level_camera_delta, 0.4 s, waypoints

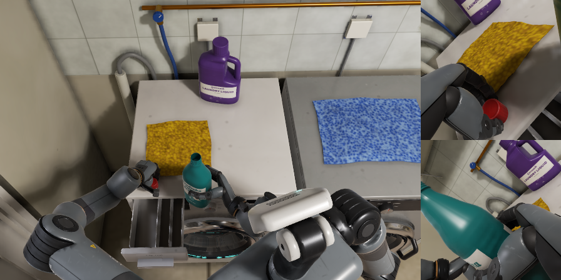R -58 1014 528, -100 0 10, 10 -1 100, 63, tips 17 10 123, 27 89 125, 6 89 124, -16 90 121. L -210 1127 585, 1 100 -1, -24 0 -97, 26, tips 16 -25 123, 25 -69 125, 6 -67 124, -14 -62 121. Camera 1156, -1 83 56, 100 1 0

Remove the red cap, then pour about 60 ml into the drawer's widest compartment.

R500499500500500500486t502522498i501483500m500491499r498495500 L500506500500500500485t505474491i499517495m500509497r499499500
